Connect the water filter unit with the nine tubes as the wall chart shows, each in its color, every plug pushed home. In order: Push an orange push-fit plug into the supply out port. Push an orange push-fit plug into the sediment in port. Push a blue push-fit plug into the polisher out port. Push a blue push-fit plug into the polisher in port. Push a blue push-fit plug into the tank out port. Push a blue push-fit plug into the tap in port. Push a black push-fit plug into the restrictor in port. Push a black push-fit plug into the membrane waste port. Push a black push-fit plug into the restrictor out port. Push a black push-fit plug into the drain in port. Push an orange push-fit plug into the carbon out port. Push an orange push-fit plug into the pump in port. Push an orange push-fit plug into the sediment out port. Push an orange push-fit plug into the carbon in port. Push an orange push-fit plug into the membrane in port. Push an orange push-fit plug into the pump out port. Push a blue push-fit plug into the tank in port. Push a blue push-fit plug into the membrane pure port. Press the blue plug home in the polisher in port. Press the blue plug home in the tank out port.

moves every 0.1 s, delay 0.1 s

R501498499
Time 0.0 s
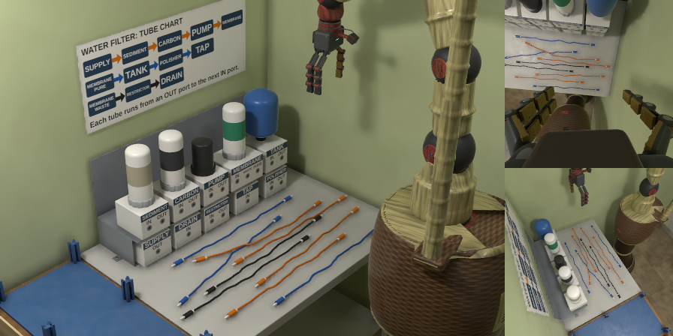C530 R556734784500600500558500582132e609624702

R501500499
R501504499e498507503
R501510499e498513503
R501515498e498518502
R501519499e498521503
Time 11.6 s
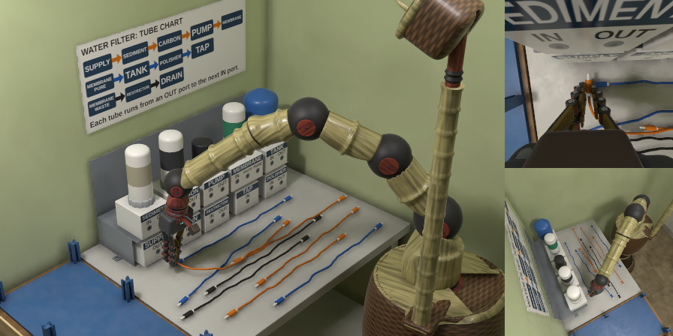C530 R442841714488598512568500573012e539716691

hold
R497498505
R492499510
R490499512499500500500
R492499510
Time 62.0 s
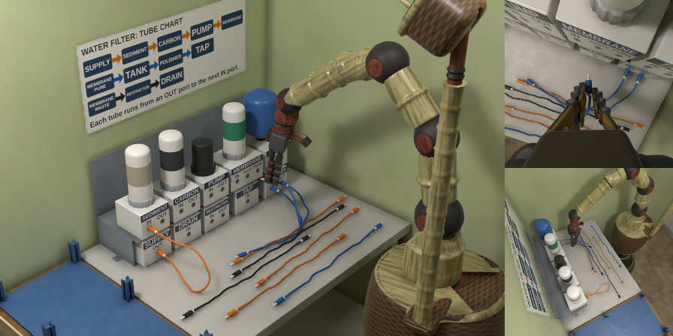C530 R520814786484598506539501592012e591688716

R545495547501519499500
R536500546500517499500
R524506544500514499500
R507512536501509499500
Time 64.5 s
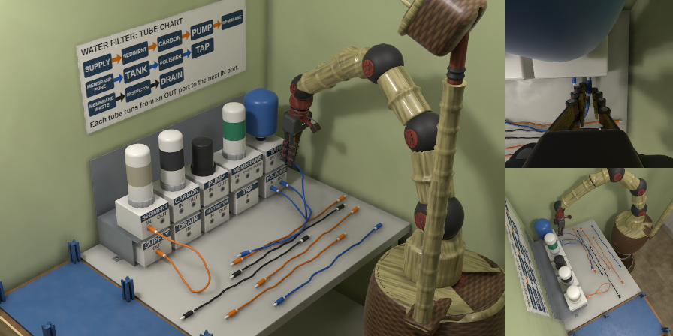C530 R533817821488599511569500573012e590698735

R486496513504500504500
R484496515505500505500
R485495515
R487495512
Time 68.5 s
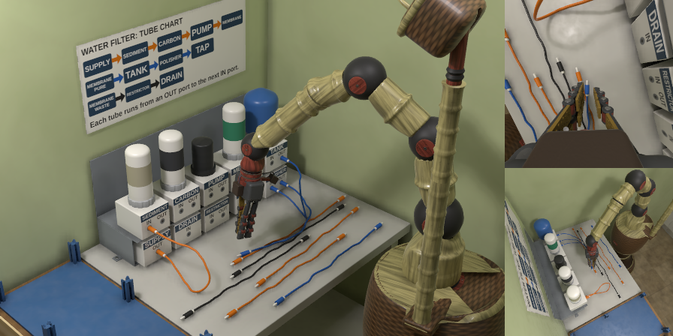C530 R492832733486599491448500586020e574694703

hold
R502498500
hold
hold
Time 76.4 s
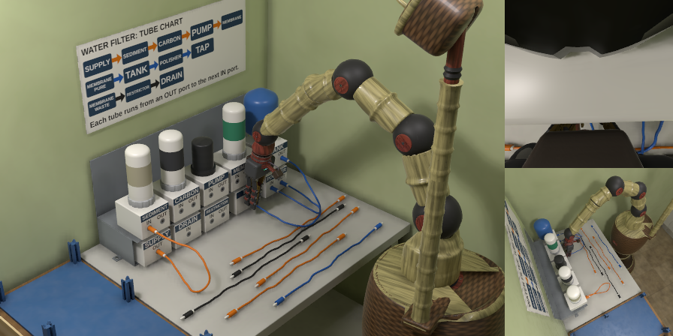C530 R501842793486598513568500573012e571706728

hold
hold
hold
R501495498
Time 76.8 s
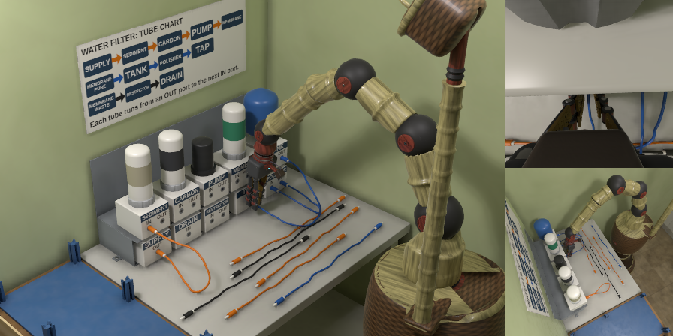C530 R503841791487598512568500573020e572705727

R506485493
R508475481500495500500
R506472467500487500500
R499477453500479500500
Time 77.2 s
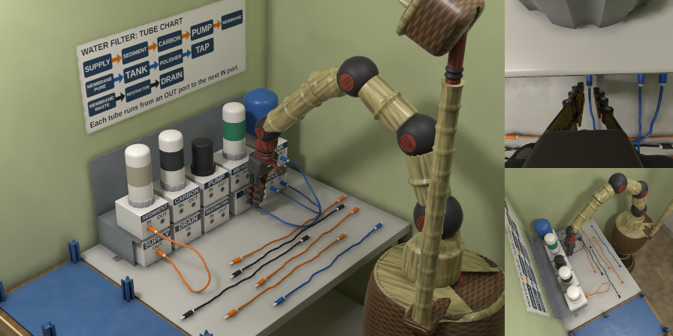C530 R505837788487598512566500575020e574701724

R491487443500471500500
R485495438499466499500
R484498436499465499500
R484498436499464500500
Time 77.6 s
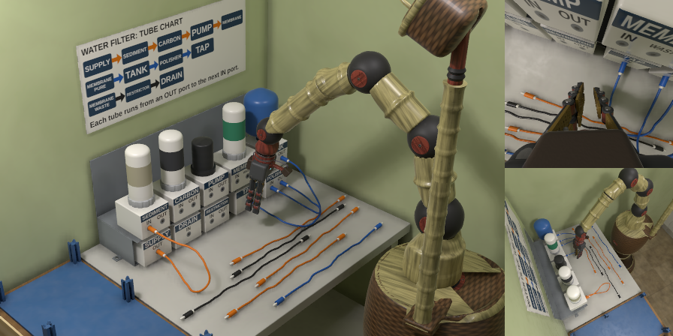C530 R502830765483598507533499594020e578694713

R486498435499464500500
R486499436499464500500
R485500436499464500500
R485502437498465500500
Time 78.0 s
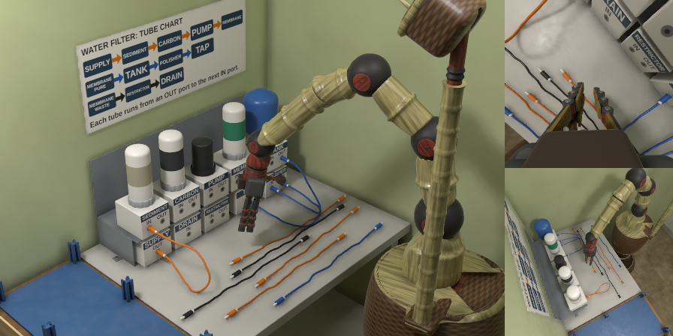C530 R495830738483599498482499598020e577692703

R485504439498465500500
R488505447499469500500
R490505458499476500500
R495503473498485501500
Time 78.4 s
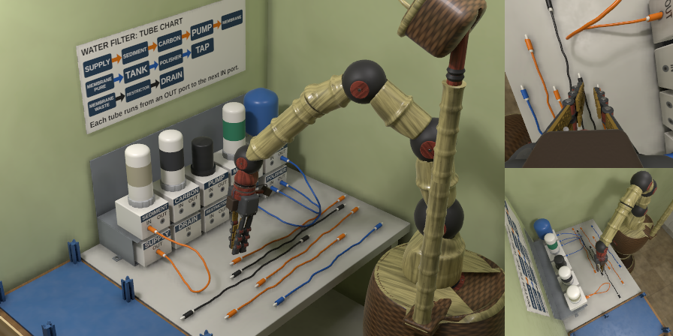C530 R488832713487599491438499578020e572693695

R499500488498493501500
R501498498
hold
R501499500500500500500
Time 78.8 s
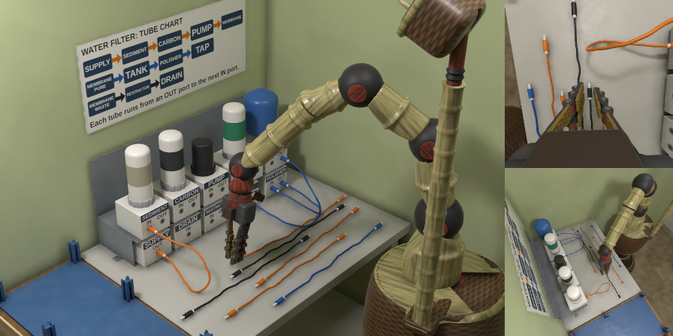C530 R487833706488599488428500569020e570694693

hold
hold
R505506505500499500500
R509515510500498500500
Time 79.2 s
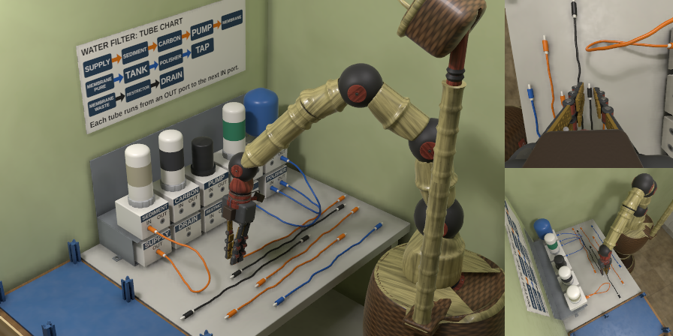C530 R487833706488599488427500569020e570694693

R512523513
R512525513500498501500
R509523508
R505518503
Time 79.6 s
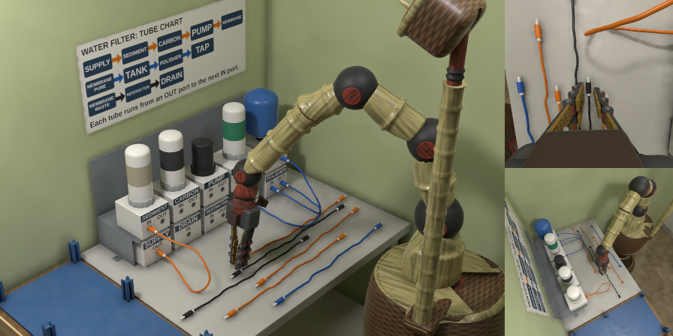C530 R490842711489599487426500567020e568698696

R502513500500500500500
R501509500
R501505500
hold
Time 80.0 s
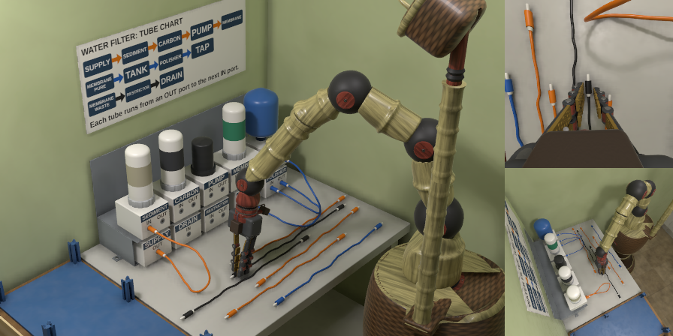C530 R491849711489598487425500566020e565701698

hold
R502501500500500500480
hold
hold
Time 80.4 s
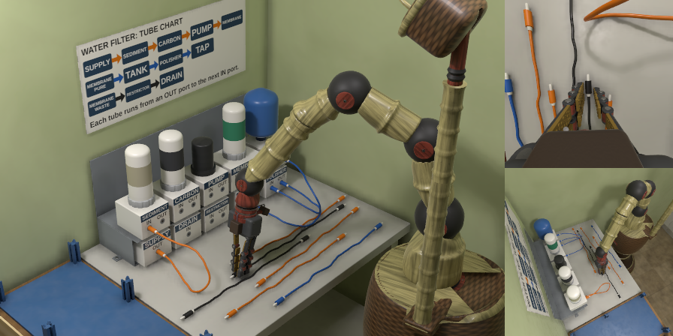C530 R491849711489599487425500567020e564701698

hold
hold
R500501502
hold
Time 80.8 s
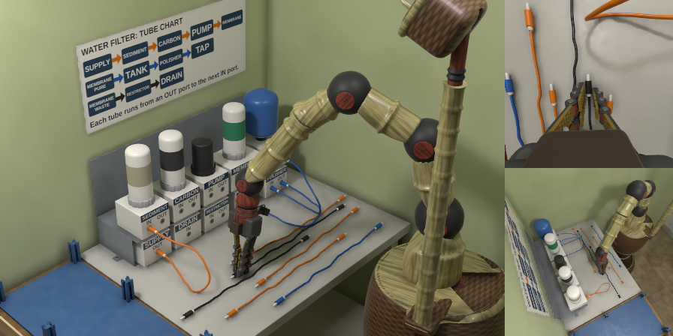C530 R492849711489599487425501567013e564701698

hold
hold
hold
hold
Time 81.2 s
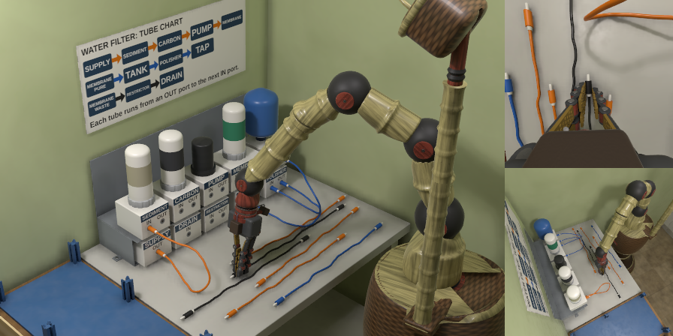C530 R491849711489599487425501566012e564701698

hold
hold
hold
R501490502500501501500
